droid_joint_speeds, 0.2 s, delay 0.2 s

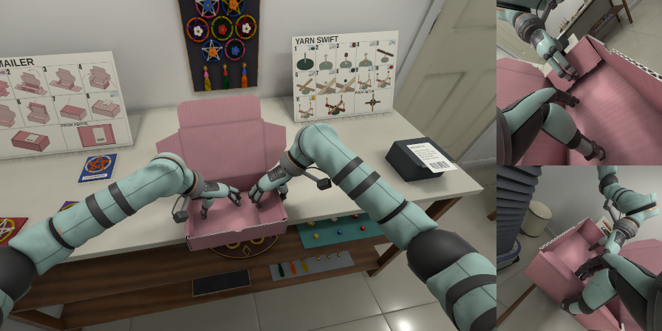R joints 59 27 -33 77 110 -103 -26, 529 -55 820, 1 -2 -100, -18 98 -2, 45, tips 13 10 104, 18 67 105, 4 69 105. L joints 53 40 -45 95 85 -69 5, 524 72 793, 1 -2 -100, -43 90 -2, 81, tips 13 7 104, 18 -89 104, 4 -91 105. Torso joints 197. Base. Head 0 35. Camera 175 1 1319, 70 0 -72, 0 -100 0

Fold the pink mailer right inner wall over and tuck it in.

[-0.02, -0.02, -0.04, -0.05, -0.09, 0.02, -0.05, 0.58, 0.000, 0.006, -0.002, 0.000, -0.007, -0.002, 0.000, -0.006, 0.000, 0.00, 0.00, 0.00, 0.00, 0.00, 0.00, 0.00, 0.14, 0.000, 0.000, 0.000, 0.000, 0.000, 0.000, -0.003, 0.007, -0.003, 0.000, 0.000, 0.000, 0.00, 0.00, 0.00]
